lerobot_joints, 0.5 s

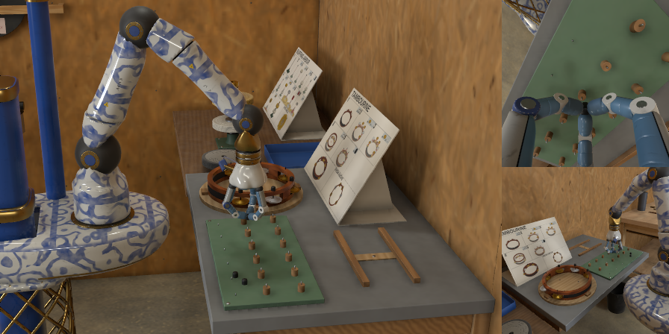R joints 23 15 2 121 -1 43 -22, 409 -139 936, 0 -1 -100, 100 3 0, 7, tips 0 -12 132, 10 6 132, -10 6 132. Torso joints 522. Base. Camera 71 -1758 1705, 19 91 -36, 98 -21 0
{"j1.pos": 23.0, "j2.pos": 15.5, "j3.pos": 1.7, "j4.pos": 120.9, "j5.pos": -1.3, "j6.pos": 43.3, "j7.pos": -22.1, "grip.pos": 5, "thumb_x.pos": 0.0, "thumb_y.pos": -11.9, "thumb_z.pos": 131.8, "index_x.pos": 10.1, "index_y.pos": 5.8, "index_z.pos": 131.7, "middle_x.pos": -10.2, "middle_y.pos": 5.7, "middle_z.pos": 131.6, "t1.pos": 521.5, "forward.pos": 0.0, "left.pos": 0.0, "turn_left.pos": 0.0}

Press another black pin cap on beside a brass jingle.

{"j1.pos": 9.5, "j2.pos": 18.2, "j3.pos": 5.8, "j4.pos": 113.9, "j5.pos": -2.6, "j6.pos": 47.8, "j7.pos": -4.0, "grip.pos": 0, "thumb_x.pos": 0.0, "thumb_y.pos": -7.5, "thumb_z.pos": 129.2, "index_x.pos": 4.9, "index_y.pos": 2.5, "index_z.pos": 128.1, "middle_x.pos": -5.0, "middle_y.pos": 2.6, "middle_z.pos": 128.1, "t1.pos": 521.5, "forward.pos": -0.1, "left.pos": 0.0, "turn_left.pos": 0.0}
